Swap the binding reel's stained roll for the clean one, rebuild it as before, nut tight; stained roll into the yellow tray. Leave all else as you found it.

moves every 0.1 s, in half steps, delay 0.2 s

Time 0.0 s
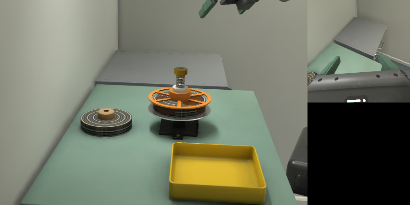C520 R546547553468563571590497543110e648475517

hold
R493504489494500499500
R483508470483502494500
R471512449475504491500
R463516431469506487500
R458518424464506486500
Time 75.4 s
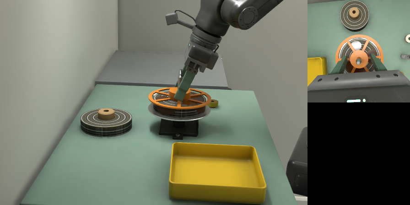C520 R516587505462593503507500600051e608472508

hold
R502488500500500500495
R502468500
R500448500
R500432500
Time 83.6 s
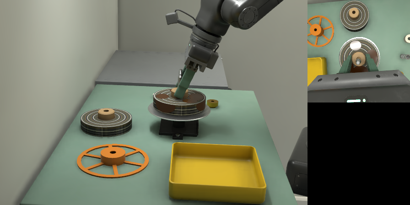C520 R516585505462593503508500600039e608472508

R502408500
R500420500
R501438494
R503454486500498500500
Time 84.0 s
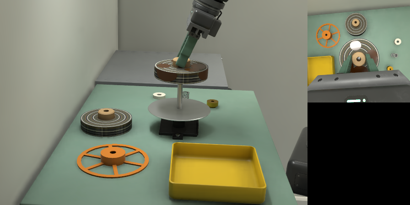C520 R517564505462592503508500600039e622472513

R506470465500490500500
R512486442500484500500
R518496422498478500500
R523502407498474500500
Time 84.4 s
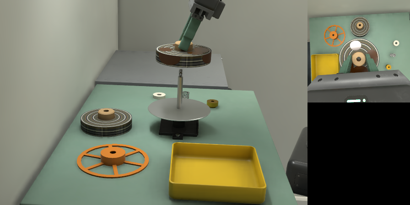C520 R518557499462592501503500600039e625472514

R524504401500472500500
R522506399500472500500
R522508399498472500500
R524510401498472498500
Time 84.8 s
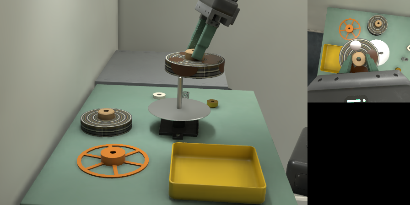C520 R523558476462592493481499598039e624472514

R522522405498470498500
R521536409498466500500
R518552422498474500500
R516570438500484500500
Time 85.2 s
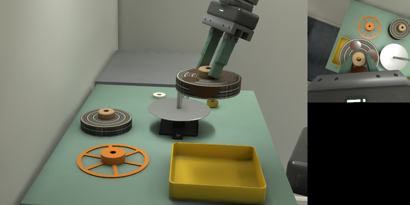C520 R527562457465593486462500592039e620472511

R512580457
R505580473
R503568488
R502550498
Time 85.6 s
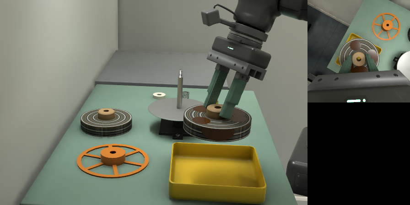C520 R530577444467593482452500588039e612472502

R502528502
hold
R502500502
hold
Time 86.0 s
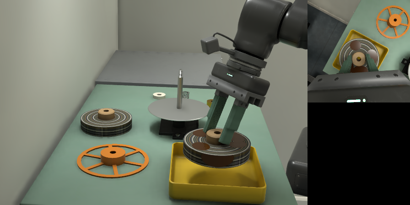C520 R530587443467593482452500588039e607474496

hold
R500520502
R500552502
R500564502
R500554502
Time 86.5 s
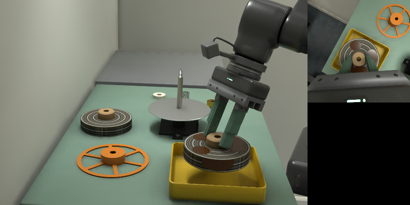C520 R530593443467593482452500588039e604475492

R502532502
hold
hold
R500500502
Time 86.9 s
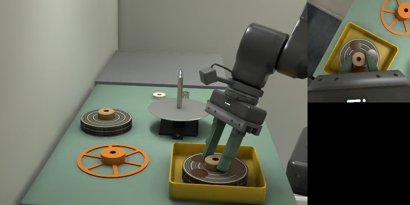C520 R530600443467593482452500588039e600477487

R500500502500500500523
hold
hold
hold
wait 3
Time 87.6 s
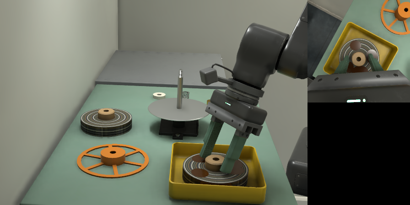C520 R531601443467593482452500588062e600477487

R500488502
R500472502
R500442502
R500412500
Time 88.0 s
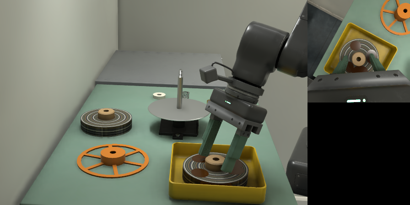C520 R530599443467593482452500588062e600477488

R497396506
R489394513
R473408529500504500500
R459428547500512500500
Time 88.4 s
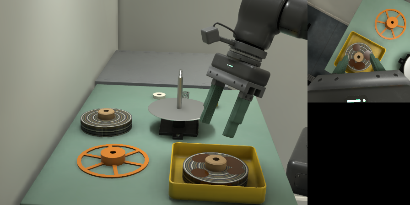C520 R530580444467592482452500588062e609473498

R442452564500520500500
R432474577500524500500
R426490584500524500500
R424496586500524500500
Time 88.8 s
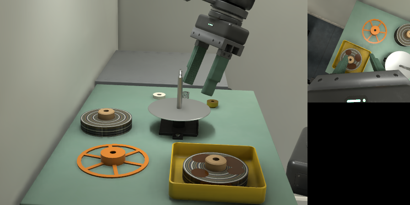C520 R517565457465592486464501593062e612472505

R422500586500524500500
R422502584500524502500
R424502584502524502500
R424502586502524500500
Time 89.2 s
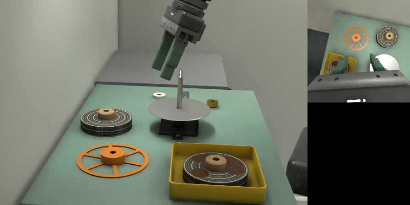C520 R503565474464593491479501598062e606473504

R424508586500526500500
R426520584500528502500
R433540575502526502500
R443562566502520502500
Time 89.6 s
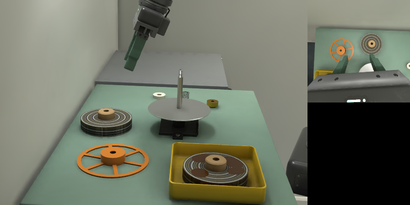C520 R486566492463593498498501600062e594475503

R457578549500512502500
R473588531
R488580517
R497560506
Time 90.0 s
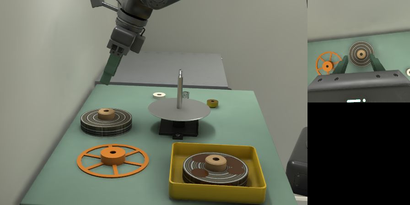C520 R474583506462593503511501599062e575482503

R500534502
hold
hold
hold
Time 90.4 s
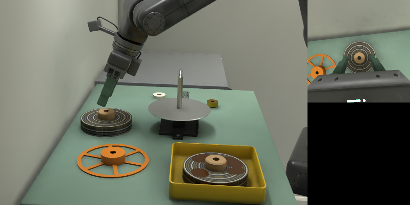C520 R473592506462592503511501599062e571485503

hold
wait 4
R504518500
R504540500
R502544500
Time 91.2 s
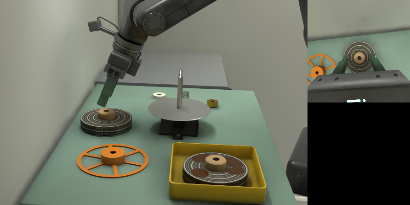C520 R473594506462592503511501599062e570485502

R502534500
R502518500
hold
R502498502
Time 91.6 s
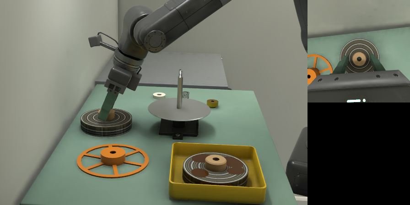C520 R473601506462592503511501599062e566487502

hold
R502498502500500500460
R502498502500500500460
R502498500500500500460
hold
R502498502500500500460
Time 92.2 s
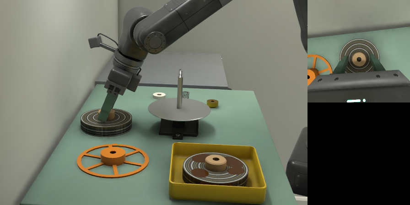C520 R473601506462592503511501599062e566488502

R502498502500500500490
R502496502500500500490
R502488500500500500490
R502474500
R502444500
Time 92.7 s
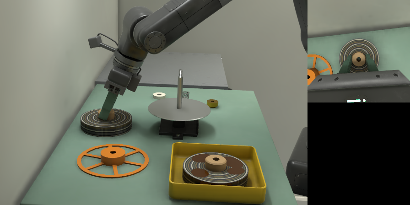C520 R473601506462593503511501599039e566488502

R502414502
R504398502
R504394502
R510394499
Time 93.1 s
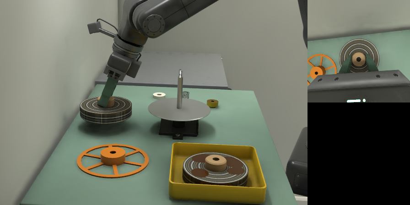C520 R473587506462593503511501599039e574483503

R522398500
R542416500
R562434500
R584458497500498500500
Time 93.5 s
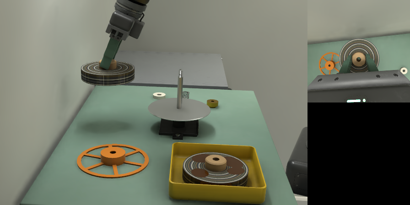C520 R476565506462592503511501599039e587477505

R598476496
R604488497500498500500
R604496497
R596504498500498500500
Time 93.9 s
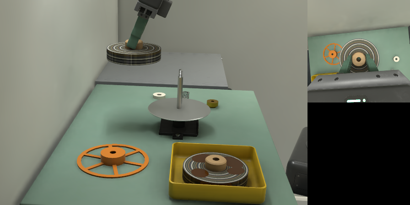C520 R492558505462592503510501600039e602473508

R580510500
R554520498500498498500
R530528499
R512520501
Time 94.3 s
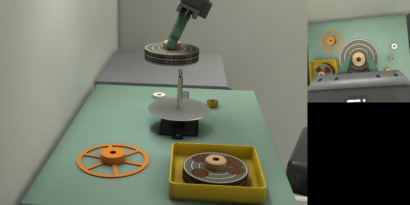C520 R514559505462592503508501600039e623472513

hold
hold
R500498500
hold
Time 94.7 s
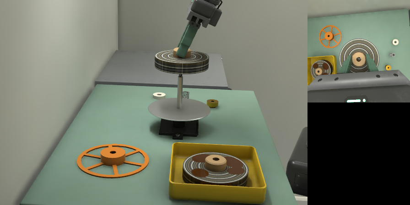C520 R517562505462593502508500600039e623472513

hold
R500500500
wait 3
R500504502
R500508502
R500512502
R500518500
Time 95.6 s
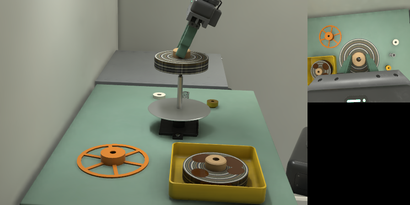C520 R516563505462593502508500600039e622472513

R502530500
R502540500
R500550500
R500558500
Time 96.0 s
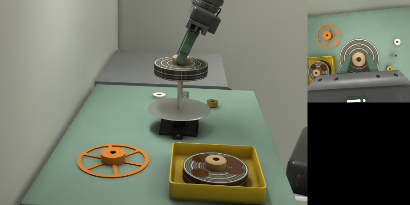C520 R516568505462593503508500600039e620472512

R502560500
R502558500
R500548500
R500534500
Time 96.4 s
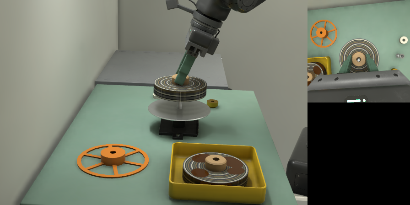C520 R516582505462593503508500600039e611472509

R502516500
R502504500
hold
hold
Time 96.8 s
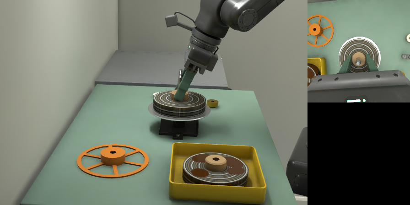C520 R516588505462593502508501600039e607473508

R500500500500500500530
hold
hold
hold
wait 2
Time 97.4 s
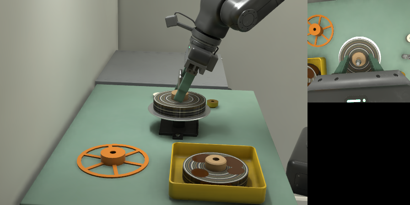C520 R516588505462593502508501600067e607473508

R502486502
R502462502
R502440502
R500426500
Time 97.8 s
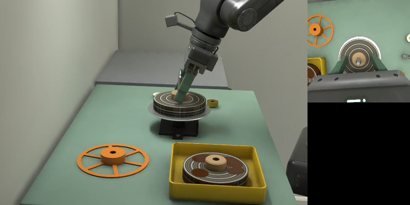C520 R516587505462593502508501600069e608472508

R498426496
R491434491
R479454476500496500500
R465478457500492500500
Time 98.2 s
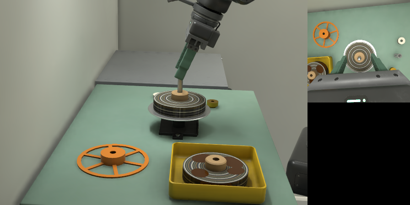C520 R516572504462593502508501600069e617472511

R450498441500488500500
R438506428500486500500
R433512420500486500500
R431514419500484502500
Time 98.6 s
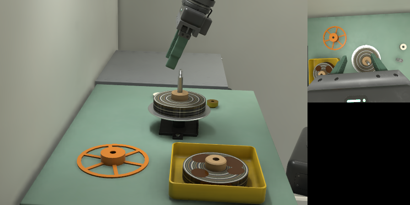C520 R509566496462593500502500600069e613472509

R433520420498484502500
R436530424498484500500
R443546432500484500500
R449564439500486502500
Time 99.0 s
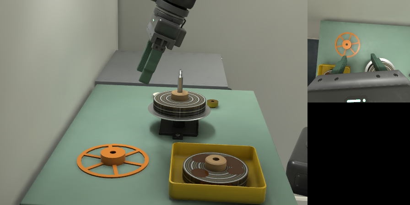C520 R492571476463593496489500599069e592477498

R463576454498492502500
R477584472
R488576485
R495560494
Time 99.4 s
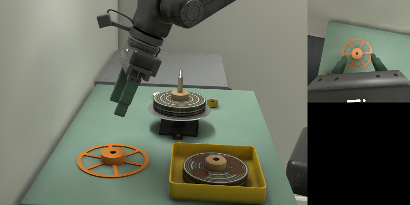C520 R482583464463593493481500598069e580482491

R500536500
R502514502
hold
hold
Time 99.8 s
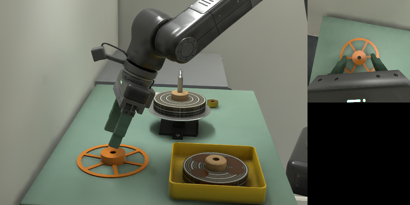C520 R480597462463592492481500598069e573487486

hold
hold
hold
R502496502
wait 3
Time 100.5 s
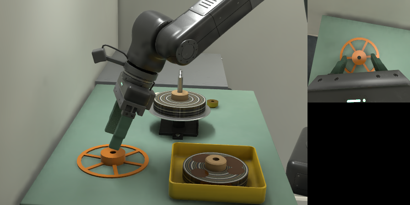C520 R480597462462592492481500598069e573487486

R502520500
R500540500
R500544500
R500534500
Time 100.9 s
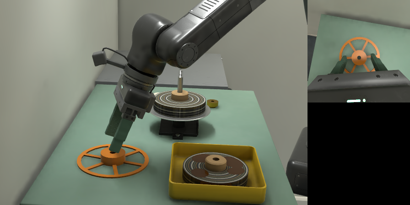C520 R481600462463592492481500598069e572487486

R502518500
hold
hold
hold
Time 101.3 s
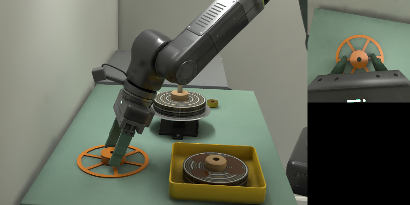C520 R480607462463592492481500598069e568490484

R500498502500500500476
hold
hold
hold
hold
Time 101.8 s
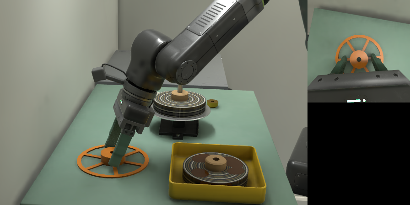C520 R480607462463592492481500598069e568490484

hold
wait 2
R502494500
R502484500
R502462502
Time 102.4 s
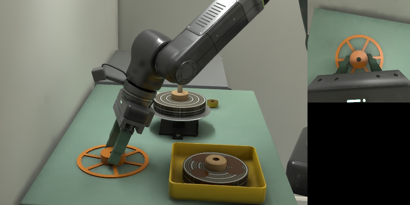C520 R480607462463592492481500598050e568490484

R502432502
R502410502
R504402504
R509400509
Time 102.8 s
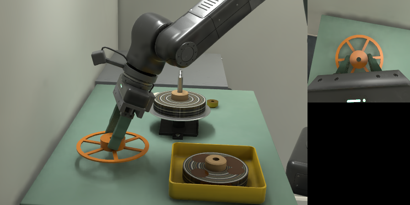C520 R480596462462592492481500598050e572487486

R518402518
R530410533500502500500
R539424548500508500500
R551442561500512500500
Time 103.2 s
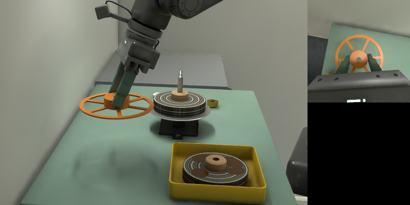C520 R484572466462592493482500598050e586479494

R560462570500516500500
R564478576500516498500
R566490578502516498500
R567496580502516500500
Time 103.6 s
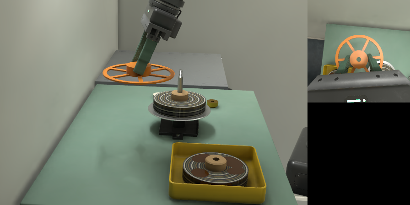C520 R496563481462592496492501600050e601474503

R567498580500514500500
R562502574500512500500
R553508565502512500500
R539516548502510500500
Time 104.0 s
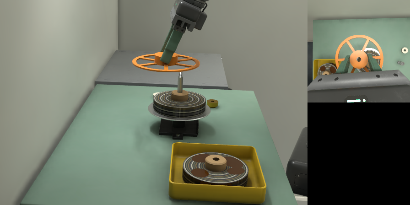C520 R509563496462592500502501600050e613472509

R525524528500506500500
R511522513
R505512506
hold
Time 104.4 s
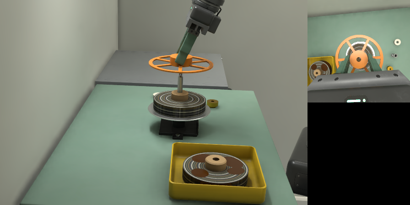C520 R517567505462592503508501600050e621472512

hold
R500498500
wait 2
R498500500
hold
R500500500
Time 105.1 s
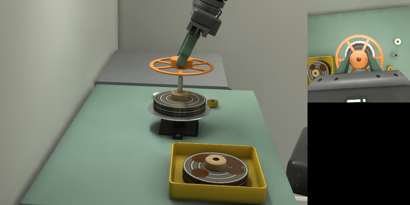C520 R517568505462592503508500600050e621472512

hold
hold
R500504500
R500508500
R500514502
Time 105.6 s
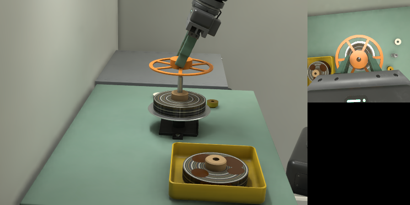C520 R516568505462592503508500600050e620472512

R500520502
R500530502
R500542500
R502554500
